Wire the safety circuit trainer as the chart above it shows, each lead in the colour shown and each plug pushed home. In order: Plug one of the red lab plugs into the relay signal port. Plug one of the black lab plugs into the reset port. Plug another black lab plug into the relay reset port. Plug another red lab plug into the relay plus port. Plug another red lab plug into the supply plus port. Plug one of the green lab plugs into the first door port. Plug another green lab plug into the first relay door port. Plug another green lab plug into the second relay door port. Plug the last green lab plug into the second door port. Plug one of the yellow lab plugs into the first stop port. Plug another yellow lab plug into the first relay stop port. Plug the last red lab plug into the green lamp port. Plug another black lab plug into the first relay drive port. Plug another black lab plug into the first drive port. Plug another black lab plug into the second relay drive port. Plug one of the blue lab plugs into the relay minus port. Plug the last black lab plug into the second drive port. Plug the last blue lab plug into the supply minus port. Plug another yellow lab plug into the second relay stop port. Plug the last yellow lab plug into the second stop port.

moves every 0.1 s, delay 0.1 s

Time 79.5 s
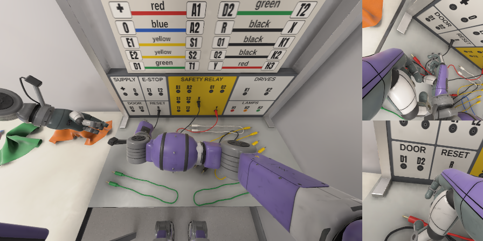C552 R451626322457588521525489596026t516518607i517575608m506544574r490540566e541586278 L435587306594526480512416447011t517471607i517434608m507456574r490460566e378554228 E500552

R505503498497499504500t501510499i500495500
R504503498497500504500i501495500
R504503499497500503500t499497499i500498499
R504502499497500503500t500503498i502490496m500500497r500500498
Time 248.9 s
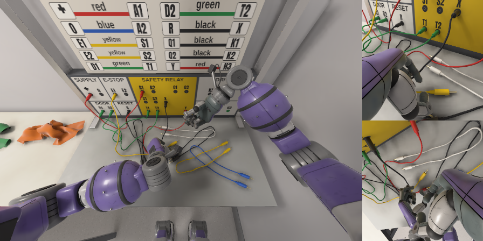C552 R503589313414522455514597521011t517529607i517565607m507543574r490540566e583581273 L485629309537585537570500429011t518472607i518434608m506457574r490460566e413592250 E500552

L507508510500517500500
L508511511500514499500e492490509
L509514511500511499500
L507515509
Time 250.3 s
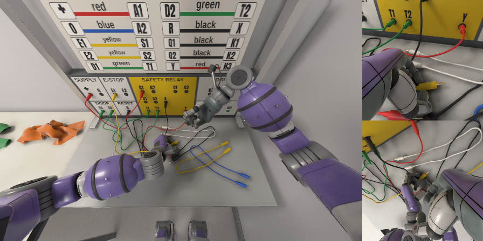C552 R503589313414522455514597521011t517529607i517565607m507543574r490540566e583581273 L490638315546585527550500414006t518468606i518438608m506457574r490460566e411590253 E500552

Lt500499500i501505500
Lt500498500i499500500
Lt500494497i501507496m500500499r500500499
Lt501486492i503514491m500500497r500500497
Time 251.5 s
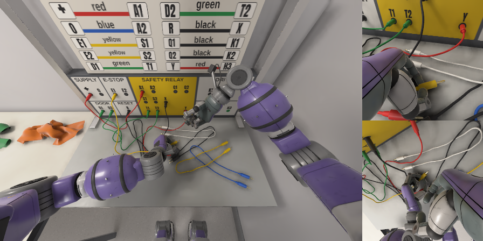C552 R503588313414522455514597521011t517529607i517565607m507543574r490540566e583581273 L490638315546585527550500414000t518465606i519444607m507457566r490459559e411590253 E500552

L498479501m500499498r500499498
L494464504497497498500t501484491i503516491m500499498r500499498e492488510
L489455506492492495500t500488494i502512494m500499498r500499498e491484515
L485455507486487491500t500490494i502511494m500499498r500499499
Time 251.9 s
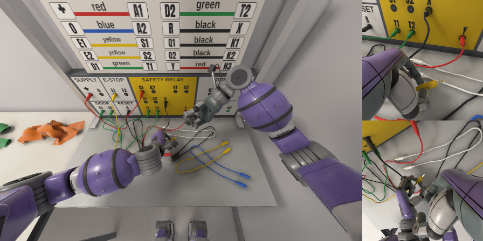C552 R503589313414522455514597521011t517529607i517565607m507543574r490540566e583581273 L487625316547585525555493417000t518465607i520444608m507456563r490458556e408585257 E500552

L483463507481484487500t501487492i501513492m500499499
L481470508479481484500t502484491i500515491
L479476509480480482500t502482489i501517489
L478481509482479479500t503480488i503518488m500500501
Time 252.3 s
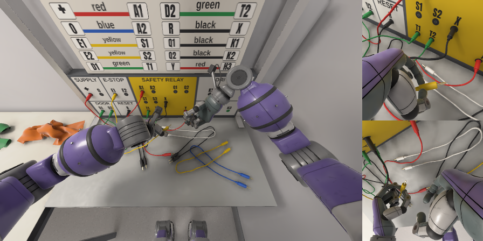C552 R503589313414522455514597521011t517529607i517565607m507543574r490540566e583581273 L480611319561578516569458441001t517465607i520444608m507455562r490457555e404581259 E500552

L478485510483480478500t503479486i503520486e485491492
L478489511485481478500e485492489
L477493512487480477500e486495484
L477497513489480475500e487498479
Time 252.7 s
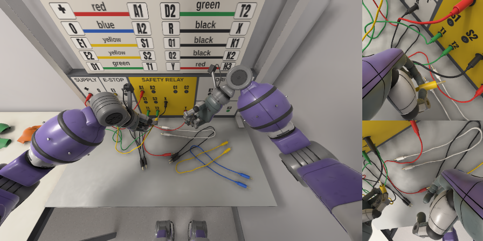C552 R503589313414522455514597521011t517529607i517565607m507543574r490540566e583581273 L472606323577561520564429470001t517465607i519444608m507455563r490457555e400578256 E500552

L479499515491480474500e489501477
L479502518494480473500
L480505522496481474500
L483507528498484479500
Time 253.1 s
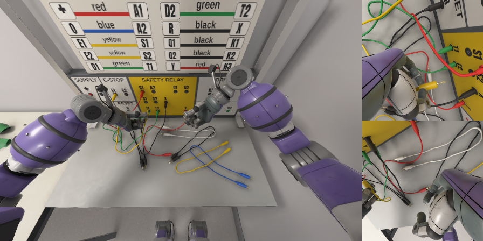C552 R503589313414522455514597521011t517529607i517565607m507543574r490540566e583581273 L462605332587527542531405497001t517465607i519444608m507455563r490457555e396580245 E500552

L488507534499491488500
L493506529
L497503515500499499500
L500501503t503480488i504518488
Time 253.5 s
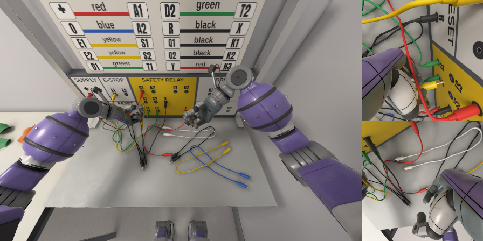C552 R503589313414522455514597521011t517529607i517565607m507543574r490540566e583581273 L459607343586518548520402500001t517465607i519444608m507455563r490457555e399582248 E500552

Lt502484491i503515491m500500499r500499499
Lt501489494i502511494
L500501500500500501500
L500502501499501501500r500500501
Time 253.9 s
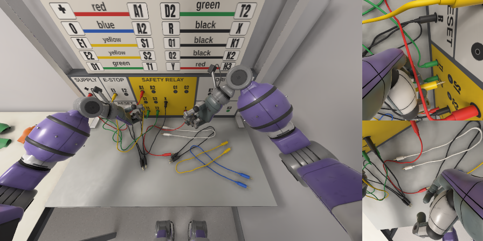C552 R503589313414522455514597521011t517529607i517565607m507543574r490540566e583581273 L459607343585518549520402500001t517466607i519444608m507455562r490456555e400583249 E500552

L501502502498503500500
L501502503497505500500
L501502504496505500500
L500501504496505500500
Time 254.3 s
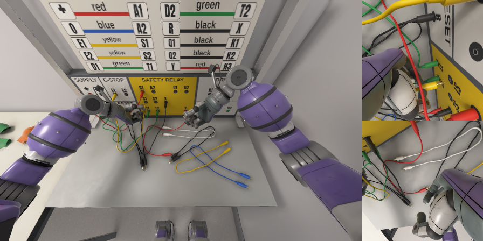C552 R503589313414522455514597521011t517529607i517565607m507543574r490540566e583581273 L459608344588520543521402503001t517466607i519444608m507455562r490456556e401582252 E500552

L500500503496505500500
L500500503
hold
L500500501
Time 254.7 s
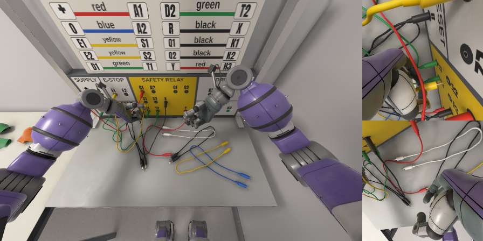C552 R503589313414522455514597521011t517529607i517565607m507543574r490540566e583581273 L459608345590521538521402506001t517466607i519444608m507455562r490456556e402581256 E500552

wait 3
L500500500499501500500
L499500500
L499500501
L499500503
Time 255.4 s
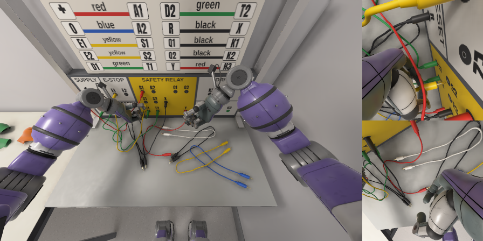C552 R503589313414522455514597521011t517529607i517565607m507543574r490540566e583581273 L459608345590522538521402506001t517466607i519444608m507455562r490456556e402581256 E500552

L500500504
L501500504
L501500504
L500500504t502487493m500500501
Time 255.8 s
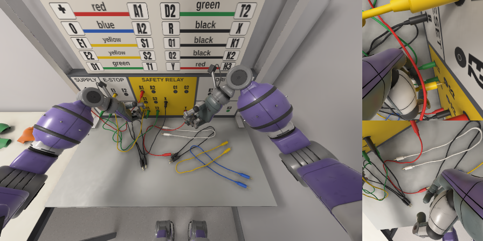C552 R503589313414522455514597521011t517529607i517565607m507543574r490540566e583581273 L459608347590522538521402506001t517466607i519444608m507455562r490456556e403581257 E500552

L500500503t502485492i503514492
L500500502t502483490i503516490
Lt503481489i504517489
Lt503479487i504519487
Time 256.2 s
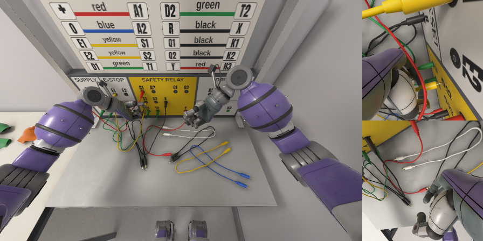C552 R503589313414522455514597521011t517529607i517565607m507543574r490540566e583581273 L459608348590522538521402506001t517465607i519444608m507455563r490456556e403581258 E500552

Lt504478486i505520486
L500499502501499500500
L499498503502497500500
L499498504
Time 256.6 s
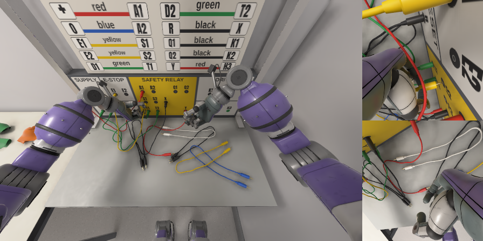C552 R503589313414522455514597521011t517529607i517565607m507543574r490540566e583581273 L459608348590521539521402505000t517465607i519444608m507455563r490456556e403581257 E500552

L499498504501499500500
L500498505
L500499505
L500499506
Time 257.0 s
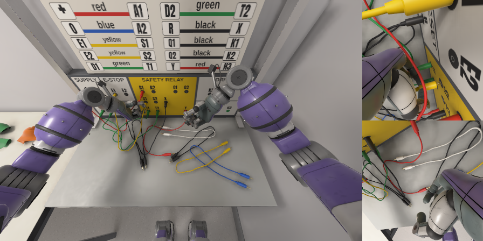C552 R503589313414522455514597521011t517529607i517565607m507543574r490540566e583581273 L459607349589521540521402505000t517465607i518444608m507455563r490456556e404581258 E500552

L499499507
L499499508
L499499509
L499499511
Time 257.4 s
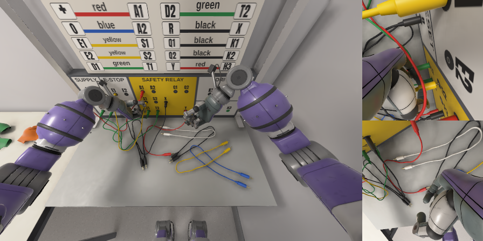C552 R503588313414523455514597521011t517529607i517565607m507543574r490540566e583581274 L459608350589521540521402505000t516465607i518444608m507455563r490456556e404581260 E500552

L499499511
L500499511
hold
hold
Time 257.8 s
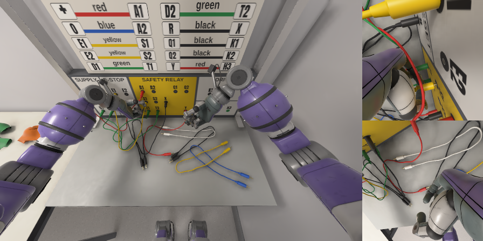C552 R503588313414523455514597522011t517529607i517565607m507543574r490540566e583581274 L459608351589521540521402505000t513464606i518444609m507455563r490456556e405581261 E500552

hold
L500498509502499500500
L500497510503497500500
L499497511
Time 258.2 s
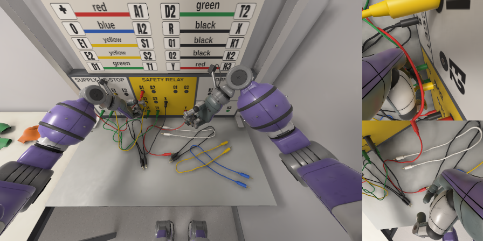C552 R503588313414523455514597521011t517529607i517565607m507543574r490540566e583581274 L459608352589521541521402504000t513464606i518444609m507455563r490456556e405581260 E500552

L499497512502499500500
L500497513
L500498512
L500498514
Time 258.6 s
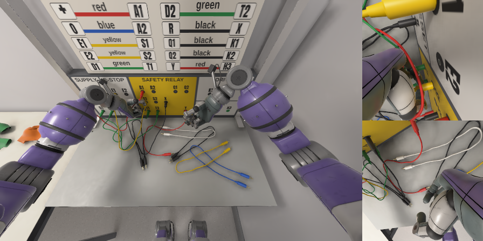C552 R503588313414523455514597522011t517529607i517565607m507543574r490540566e583581274 L459607353588520543521402503000t513464606i518444609m507455563r490456556e405581261 E500552

L500498516
hold
L500498512
hold
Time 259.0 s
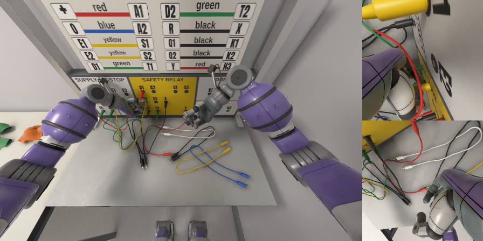C552 R503588313414523455514597522011t517529607i517565607m507543574r490540566e583581274 L459607355588520543521402503000t512464605i518444609m507455563r490456556e406581262 E500552

hold
R501501502 L500499505t508481489i505520485r500501500
R501499501500500500500 L500500497500500500500t507488494i503512491m500501503r500502503
R502494502502498498500 L501498486t506500500i500499497m500502507r500501505
R504487503504496497500 L504497475t504507502i499491498m500500508r500502508
R506479505506494495500e503480517 L510496460t502508501i499491500m500500508r500502507
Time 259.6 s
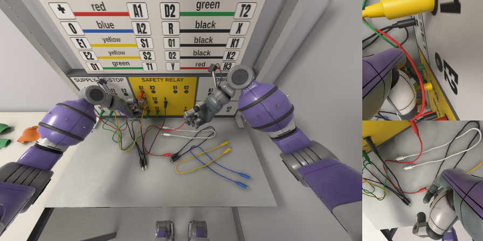C552 R504587313415525454515596524011t517529607i517565607m507543574r490540566e584579274 L459607350588520544521402503001t517465606i518442607m507457568r490458560e403582255 E500552

R507474506508492493500e506470522 L518495451500501500500t500508501i499492501
R508470509509491492500e508461524 L531496449500504503500t500503500i500498501r500500502
R507468509509490492500e507457523 L542497451499507507500
R506469508510490492500e505458520 L550499457500511513500t500499500i500501500m499500501
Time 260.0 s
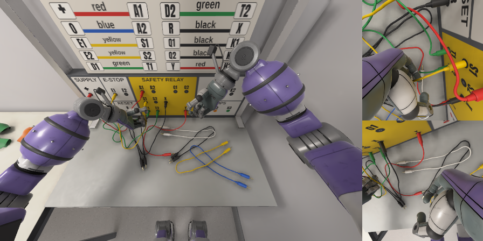C552 R506577316423537448520591535011t517529607i517565607m507543574r490540566e586568282 L467605333588522542523403503013t518473607i517433608m507456574r490460566e399582247 E500552

R505471505510491492500e502463516 L553501465501515518500i500501499
R504473504510492493500e501466512 L556502471502517520500
R502475503509492494500e501467510 L558503475504518521500
R501477501509492495500e501469508 L559505478507518521500
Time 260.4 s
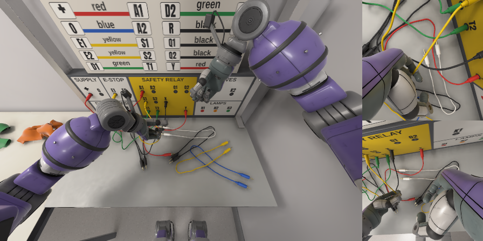C552 R509564318437555445525581553011t517529607i517565607m507543574r490540566e588548290 L491606315586546523549413491012t518472607i518433608m506457574r490460566e411586259 E500552

R500478499510492495500e501471506 L560507480508517521500i499502500
R498479497511492496500e501472504 L558507484511517520500i499502500
R496481496511491497500e501474502 L559510484512517519500i499505499
R496481494511491498500e501475501 L558512487516516520500
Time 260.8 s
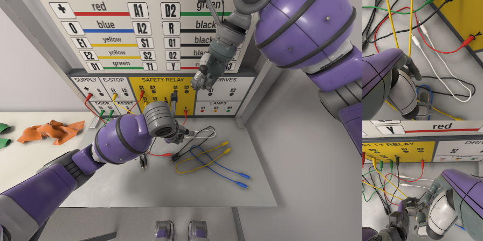C552 R509556318448567447523570567011t517529607i517565607m507543574r490540566e588536292 L515610308572569510567435464012t518472607i517433608m506456575r490460566e435588274 E500552

R494482493511492499500e500481501 L550513491518517519500i500501500
R491484493512491500500 L543515493520518517500
R489484492512490501500 L539516494521517516500t500500499i500499500e541490511
R488483489514489502500 L537519494522517514500e538492505
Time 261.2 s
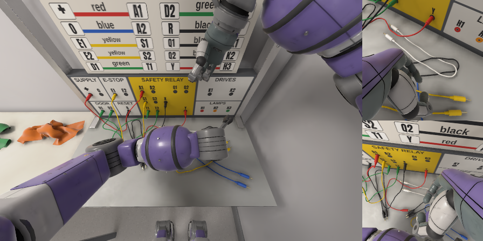C552 R506548316456577453513557581011t517529607i517565607m507543574r490540566e588530293 L535617304554583515567469433011t518472607i517435608m506457575r490460566e456584281 E500552

R486483486515488504500 L534523494522517512500e531504493
R486483486514487505500 L524524495515512508500e520514483
R486485487512488505500 L514523497507506504500e511515482
R491491493508493504500 L506514499e504509488
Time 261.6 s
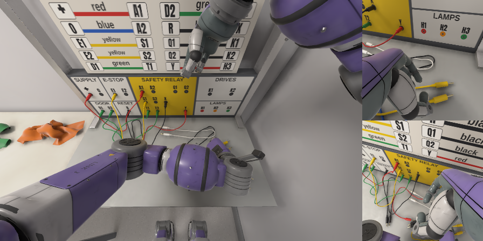C552 R501542311459583462497541591011t517529607i517565607m507543574r490540566e587528293 L546625303545585527555498417012t518472606i518434608m506456575r490460566e465586278 E500552

R497498498 L501506499
L500501500500500499500
hold
hold
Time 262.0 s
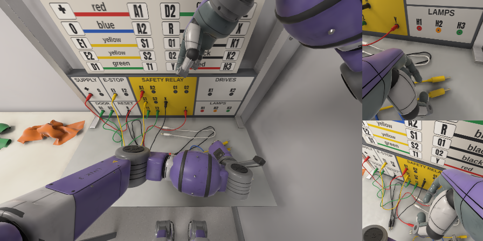C552 R499540309458584465490534594011t517529607i517565607m507543574r490540566e587528293 L548629302545585528553500415012t518472606i518434608m506456575r490460566e466588275 E500552

L505505503502499501500e508504493
L511511506505497503500e516508486
L513515507505497503500e518510482
L511517506e513509482
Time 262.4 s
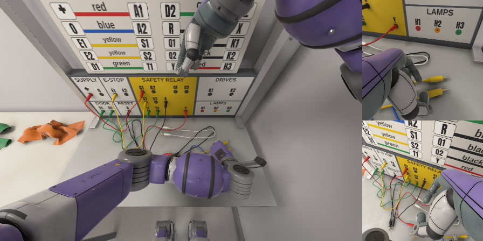C552 R499540309458584465490534593011t517529607i517565607m507543574r490540566e587528293 L551632304542585533555505417012t518472606i518434608m506456575r490460566e471591270 E500552

L506517504e508508485
L502513502e503506490
L500508500e501504494
hold
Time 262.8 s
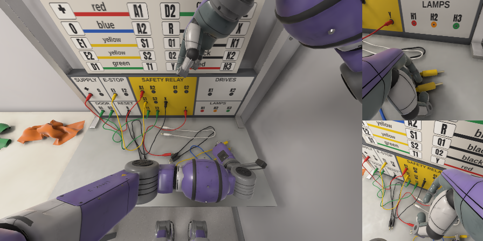C552 R499540309458584465490534593011t517529607i517565607m507543574r490540566e587528293 L553638306541585534556506417012t518472606i518434608m506456575r490460566e473593266 E500552

L500502500
Lt499501501
hold
L500501500500500501500t499498501i500503500
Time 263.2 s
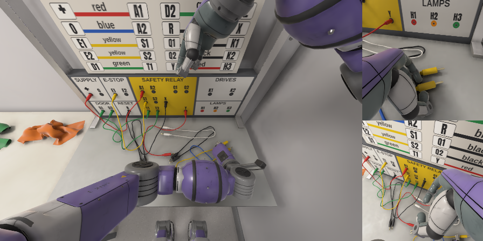C552 R499540309458584465490534593011t517529607i517565607m507543574r490540566e587528293 L553638306541584534556506417011t518471605i518434608m506456575r490460566e473594265 E500552

Lt499496501i500505500
L500502501
Li501505500
Lt499498500i500505500
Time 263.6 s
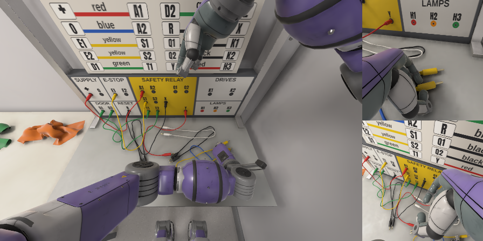C552 R499540309458584465490534593011t517529607i517565607m507543574r490540566e587528293 L554638306541585534556507417005t518468606i518438608m506457575r490460566e474593265 E500552

Li500505500
Lt499498501i500505500
Lt500498499i501505498m500500499
Lt501489495i503512493m500500497r500500498
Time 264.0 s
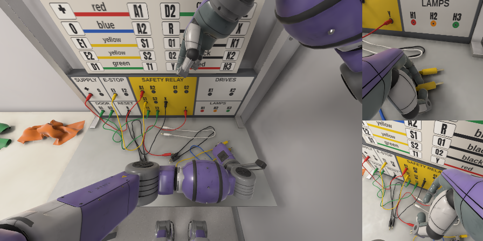C552 R499540309458584465490534593011t517529607i517565607m507543574r490540566e587528293 L554638306541585534556507417002t518466606i518442609m506457575r490460566e474593265 E500552

Lt501481489i504518487r500500497
Lt502480489i503519487m501500497r500500497
Lt502480488m501500497r500500497
Lm500500497r500500497
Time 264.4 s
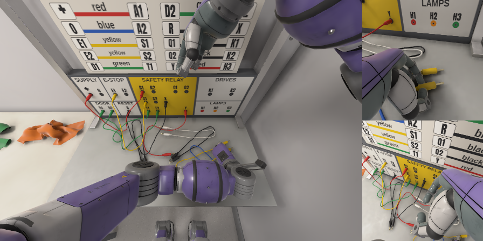C552 R499540309458584465490534593011t517529607i517565607m507543574r490540566e587528293 L553638306541585534556507417000t518465606i519443608m506457571r490460563e474593265 E500552

Lm500500497r500500497
Lm500500497r500499497
hold
Lm500500497r500499497
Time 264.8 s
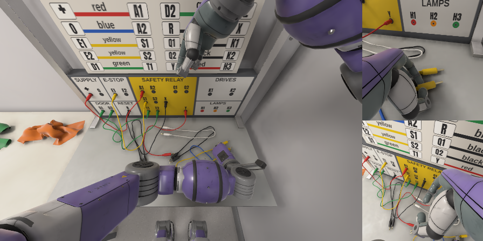C552 R499540309458584465490534593011t517529607i517565607m507543574r490540566e587528293 L553638306541585534556507417000t519464606i518443608m507456567r490459558e474593265 E500552

hold
hold
L499492497500502500500m500499498r500499499
L498482493500504500500
